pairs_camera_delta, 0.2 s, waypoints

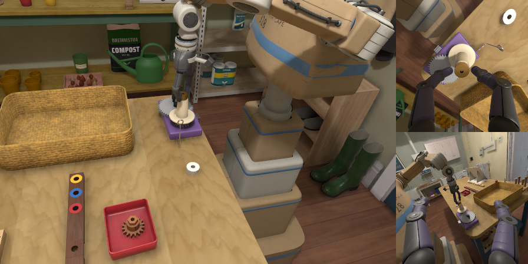R -56 -498 1058, -15 67 -73, -95 9 29, 126, tips 0 -74 146, 0 74 147. L -46 -120 910, -8 77 63, -38 56 -73, 36, tips 0 26 146, 0 -26 147. Base. Camera 637, 8 -77 -63

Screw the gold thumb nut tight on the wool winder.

R: position x=+0 y=+0 z=+0 | L: position x=+0 y=+0 z=+1 rotation rx=+2.1 ry=-19.5 rz=-16.2 grip=+1 thumb thumb_x=+0 thumb_y=+0 thumb_z=+0 index index_x=+0 index_y=+1 index_z=+0 | base forward=+0 left=+0 turn_left=+0.0
